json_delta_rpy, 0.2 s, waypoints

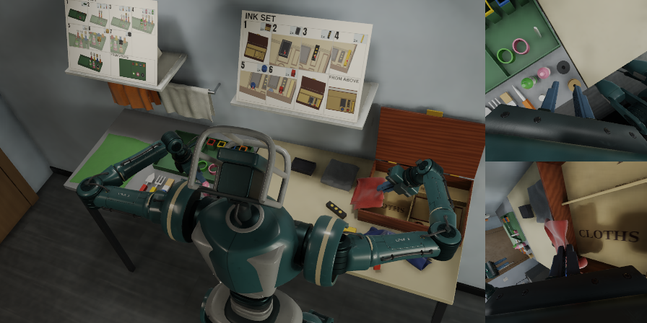R 503 -270 102, 0 69 -73, 0 -73 -69, 4. L 316 347 181, 14 -22 -97, -70 -71 6, 28. Base. Camera -568 -419 1512, 56 36 -75, 39 -91 -15

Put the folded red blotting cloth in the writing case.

{"right": {"position": {"x": 0.9, "y": -15.4, "z": -3.2}, "rotation": {"roll": -1.2, "pitch": -0.1, "yaw": 0.0}, "grip": 0.00}, "left": {"position": {"x": 0.2, "y": 0.0, "z": 0.1}, "rotation": {"roll": 0.6, "pitch": -0.1, "yaw": -0.2}}, "base": {"forward": 0.3, "left": -0.4, "turn_left": 0.0}}
